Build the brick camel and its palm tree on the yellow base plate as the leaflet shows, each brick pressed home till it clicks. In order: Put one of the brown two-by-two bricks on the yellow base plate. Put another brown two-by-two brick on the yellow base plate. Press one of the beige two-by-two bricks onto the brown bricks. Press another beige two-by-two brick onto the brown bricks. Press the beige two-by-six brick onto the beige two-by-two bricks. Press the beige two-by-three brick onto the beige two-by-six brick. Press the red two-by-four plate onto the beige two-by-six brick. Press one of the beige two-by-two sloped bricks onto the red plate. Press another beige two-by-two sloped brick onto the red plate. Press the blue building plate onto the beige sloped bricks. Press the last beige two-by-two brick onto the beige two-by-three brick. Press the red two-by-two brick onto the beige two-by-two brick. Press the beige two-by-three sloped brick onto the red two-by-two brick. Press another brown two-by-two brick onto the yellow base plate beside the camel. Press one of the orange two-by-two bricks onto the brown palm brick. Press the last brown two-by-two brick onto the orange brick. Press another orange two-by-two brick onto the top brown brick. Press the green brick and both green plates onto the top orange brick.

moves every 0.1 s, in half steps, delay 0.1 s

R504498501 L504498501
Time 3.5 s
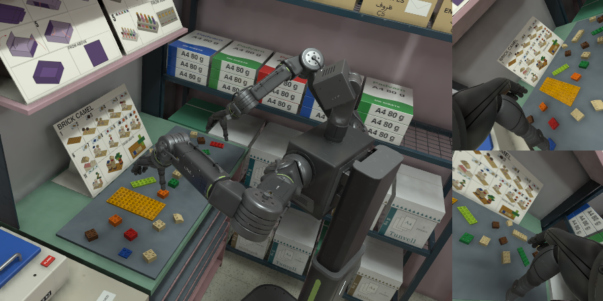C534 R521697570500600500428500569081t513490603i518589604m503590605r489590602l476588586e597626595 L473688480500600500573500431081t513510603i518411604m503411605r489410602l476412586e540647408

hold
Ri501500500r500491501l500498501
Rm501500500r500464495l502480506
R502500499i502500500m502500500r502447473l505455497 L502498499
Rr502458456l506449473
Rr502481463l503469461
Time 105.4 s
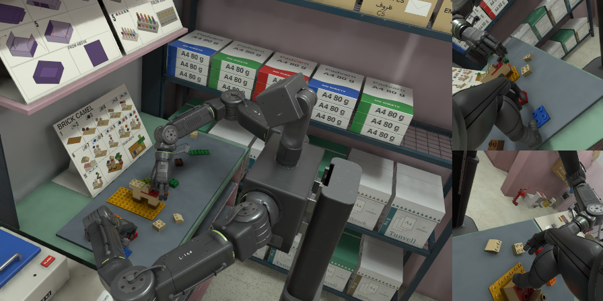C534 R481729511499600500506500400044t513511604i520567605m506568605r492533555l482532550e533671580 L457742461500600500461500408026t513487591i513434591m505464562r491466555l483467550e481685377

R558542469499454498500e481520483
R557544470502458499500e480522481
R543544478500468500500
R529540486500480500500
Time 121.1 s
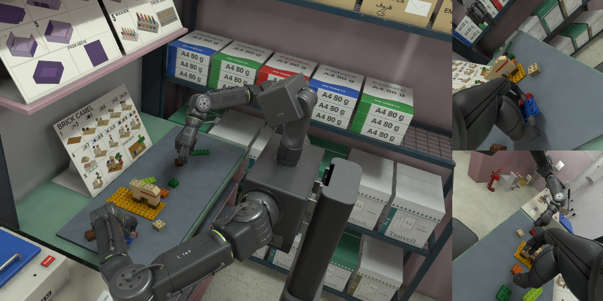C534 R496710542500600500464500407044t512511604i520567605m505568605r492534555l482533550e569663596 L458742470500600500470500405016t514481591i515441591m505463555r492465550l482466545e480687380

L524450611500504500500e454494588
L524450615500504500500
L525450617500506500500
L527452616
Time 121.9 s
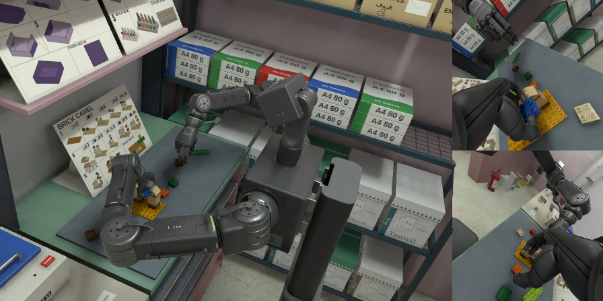C534 R496710543500600500464500407044t512511604i520567605m505568605r492534555l482533550e569663596 L465726509500600499465499406016t514481591i515441591m505463555r492465550l482466545e467685413

L514496561
L509512532
L506516510
hold
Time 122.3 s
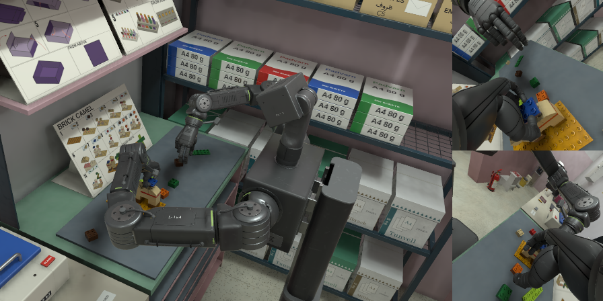C534 R496710543500600500464500407044t512511604i520567605m505568605r492534555l482533550e569663596 L467726520500600500463500407016t514481591i515441591m505463555r492465550l482466545e466684425

L501504497
hold
hold
hold
hold
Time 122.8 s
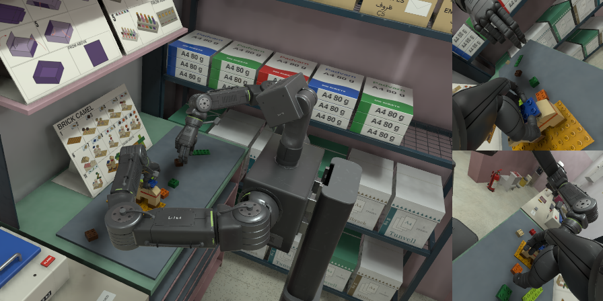C534 R496710543500600500464500407044t512511604i520567605m505568605r492534555l482533550e569663596 L467727520500600500464500407016t514481591i515441591m505463555r492465550l482466545e466684425

hold
L502498495
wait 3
L498502497
L498506497
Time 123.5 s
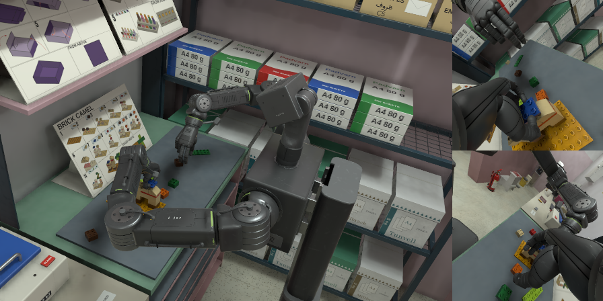C534 R496710543500600500464500407044t512511604i520567605m505568605r492534555l482533550e569663596 L467727519500600500464500407016t514481591i515441591m505463555r492465550l482466545e466684425

L498510497
L500510496
L501510497
L501510497
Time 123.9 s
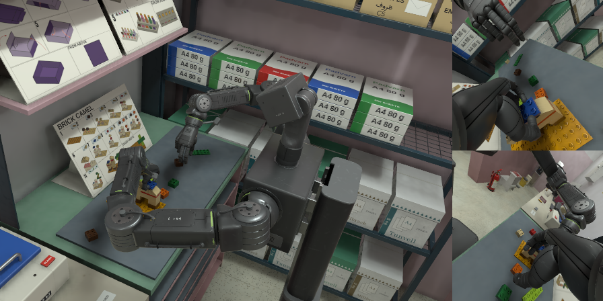C534 R496710543500600500464500407044t512511604i520567605m505568605r492534555l482533550e569663596 L467728519500600500464500407016t514481591i515441591m505463555r492465550l482466545e466685425

L502508499
L501506497
hold
L501504497
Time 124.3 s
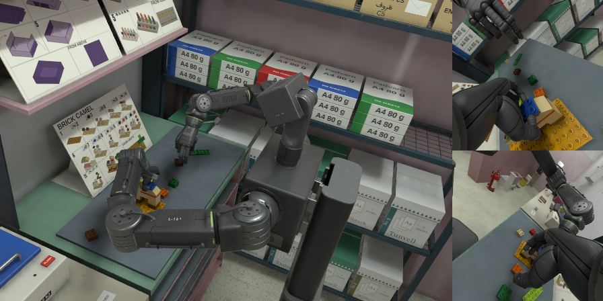C534 R496710543500600500464500407044t512511604i520567605m505568605r492534555l482533550e569663596 L467730519500600500463500407016t514480590i515440591m505463555r492465550l482466545e466686425

hold
hold
Lt501498500i500502500
Lt500500501i500501500
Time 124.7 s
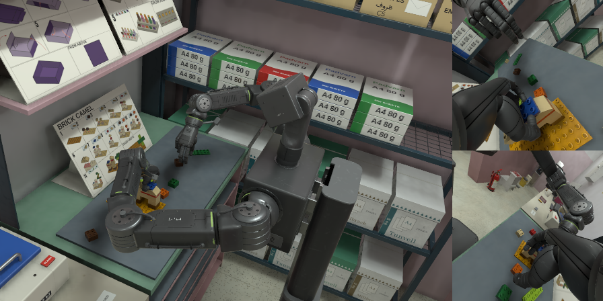C534 R496710543500600500464500407044t512511604i520567605m505568605r492534555l482533550e569663596 L467730519500600500463500407016t514480590i515440591m505463555r492465550l482466545e466686425

Lt500501500i500499500
Lt500502500i500498500
L501500497t500503500i500497500
Lt500503500i500497500
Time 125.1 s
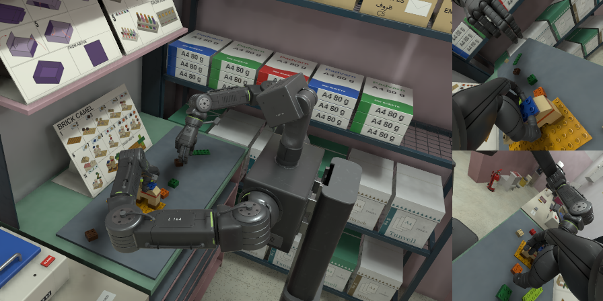C534 R496710543500600500464500407044t512511604i520567605m505568605r492534555l482533550e569663596 L467730519500600500463500407018t514482590i514438591m505463555r492465550l482466545e466686425

L502498496500500500500t498506500i499495500m500500503r500500502l500500501
Lm500500505r500500503l500501502
Lt499504500i499497500m500500505l501501502
L502498499m500500504l501501502
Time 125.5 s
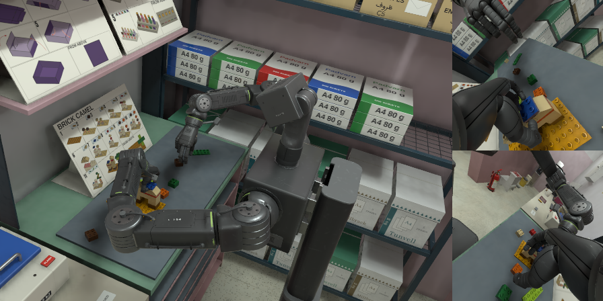C534 R496710543500600500464500407044t512511604i520567605m505568605r492534555l482533550e569663596 L467730519500600500463500407027t513488590i513433591m505463560r492465552l482467547e466686425

Lr500500502
Ll500500502
L501496497
Lr500500501
Lr500501501l500500501
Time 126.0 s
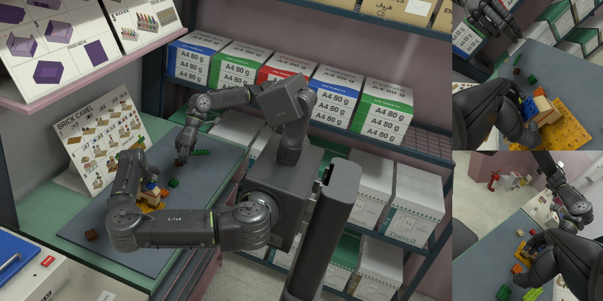C534 R496710543500600500464500407044t512511604i520567605m505568605r492534555l482533550e569663596 L467730519500600500463500407028t513489590i513433591m505463562r492465554l482467549e466686425

hold
L501492497r500501501
L502482496
L500470491
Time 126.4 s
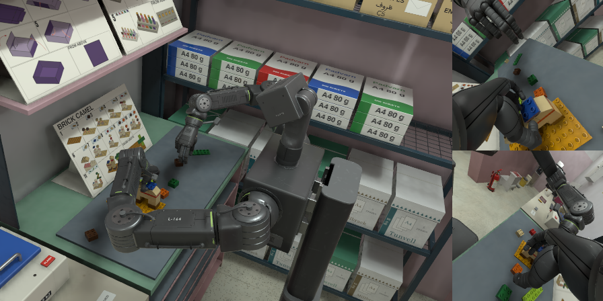C534 R496710543500600500464500407044t512511604i520567605m505568605r492534555l482533550e569663596 L467729519500600500463500407028t513489590i513433591m505463562r492466555l482468550e466686425

L494462478
L489464469
L488472467
L491482473
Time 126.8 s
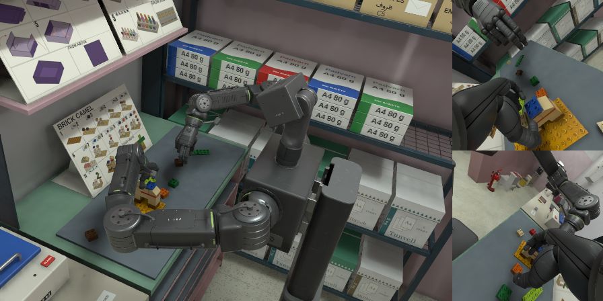C534 R496710543500600500464500407044t512511604i520567605m505568605r492534555l482533550e569663596 L465724516500600500464500407028t513489590i513433591m505463562r492466555l482468550e466684422

hold
L500496491
hold
hold
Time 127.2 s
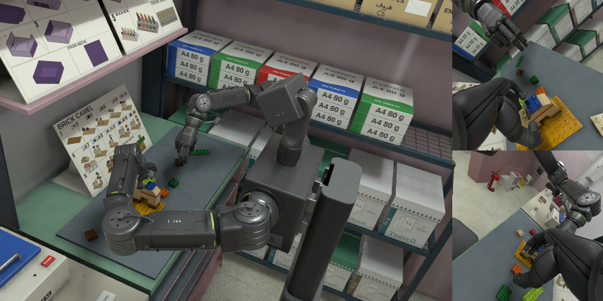C534 R496710543500600500464500407044t512511604i520567605m505568605r492534555l482533550e569663596 L464722513500600500463500407028t513489590i513433591m505463562r492466555l482468550e466683419

hold
Lt500501501i500499502m500500501
Lt501504507i500494508m500499510
Lt502510512i502486513m499489529
Lt500517511i504484510m499463539
Lt501517506i505488504m500452530
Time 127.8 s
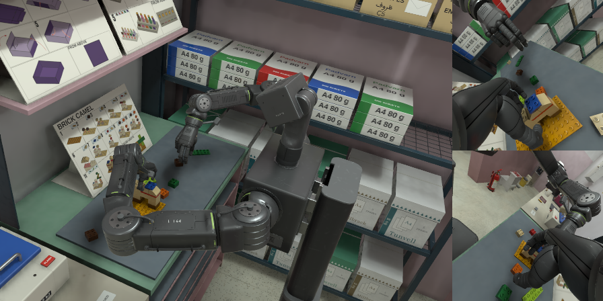C534 R496710543500600500464500407044t512511604i520567605m505568605r492534555l482533550e569663596 L464722513500600500463500407044t514496600i514421603m504459584r492466555l482468550e466683419

Lt499510502i505496501m501465513
Lt499505499i503497499m501479501
Li502498500
hold
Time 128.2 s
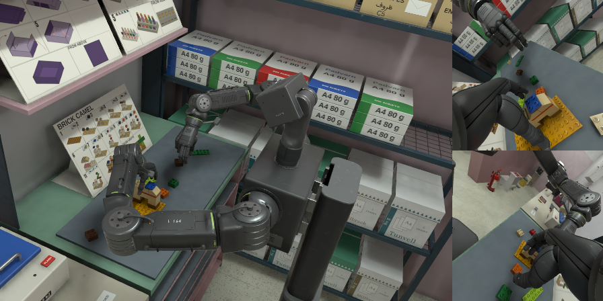C534 R496710543500600500464500407044t512511604i520567605m505568605r492534555l482533550e569663596 L464722513500600500463500407081t513510603i519412605m505414605r492466555l482468550e466683419

hold
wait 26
L498496488
L494494478
L489498469500502500500
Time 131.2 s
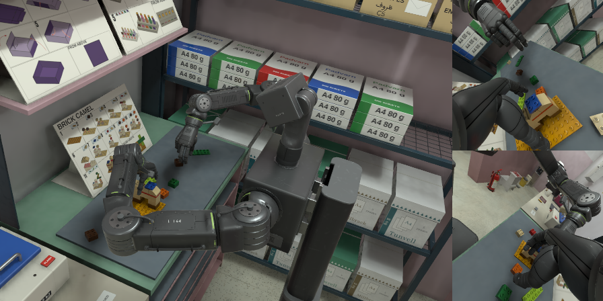C534 R496710543500600500464500407044t512511604i520567605m505568605r492534555l482533550e569663596 L464722513500600500463500407081t513511603i520411604m505411605r492466555l482468550e466683419

L489506465
L491512473e503502480
L497516483e501502490
L499516494
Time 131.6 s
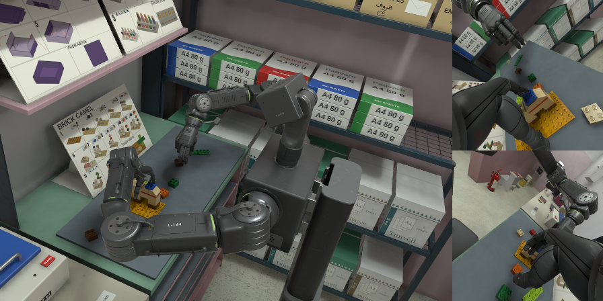C534 R496710543500600500464500407044t512511604i520567605m505568605r492534555l482533550e569663596 L462723508500600500463500407081t513511603i520411604m505411605r492466555l482468550e466683415

L501516497
L502516499
L502518499
L501522497m500500501
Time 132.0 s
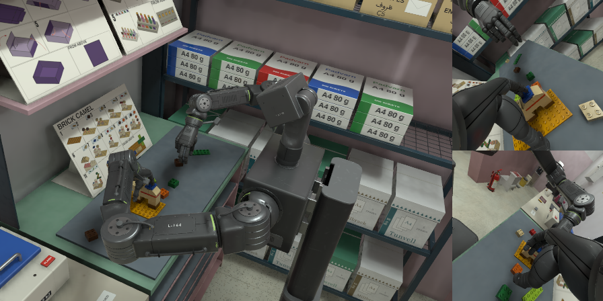C534 R496710543500600500464500407044t512511604i520567605m505568605r492534555l482533550e569663596 L462725507500600500463500407081t513511603i520410604m505410604r492466555l482468550e466684414

L502524499m501500501
L502520499i500502501m501501502
Li499503501
hold
